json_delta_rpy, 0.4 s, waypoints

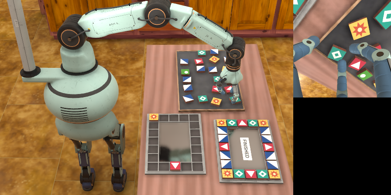R -89 -669 839, 1 1 -100, 95 31 2, 50, tips 0 -53 147, 20 12 147, -20 11 147. Base. Camera -1450 -435 2104, 72 7 -69, 6 -100 -4

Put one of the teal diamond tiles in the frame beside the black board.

{"arm": {"position": {"x": 38.9, "y": -27.2, "z": -19.5}, "rotation": {"roll": -0.6, "pitch": -0.6, "yaw": 2.4}, "thumb": {"thumb_x": 0.0, "thumb_y": 0.2, "thumb_z": 0.0}, "index": {"index_x": 0.1, "index_y": 0.3, "index_z": -0.6}, "middle": {"middle_x": -0.4, "middle_y": 0.4, "middle_z": -0.3}}, "base": {"forward": 0.0, "left": -0.1, "turn_left": 0.0}}
